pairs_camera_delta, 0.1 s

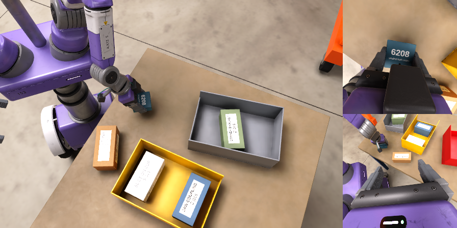R -439 17 683, 77 17 62, 20 86 -47, 94. L -114 -49 1016, 41 35 84, 13 89 -43, 70. Camera 946, -3 -43 -90

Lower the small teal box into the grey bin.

L: position x=-1 y=-9 z=-19 rotation rx=+0.1 ry=+0.1 rz=+0.0 grip=-10
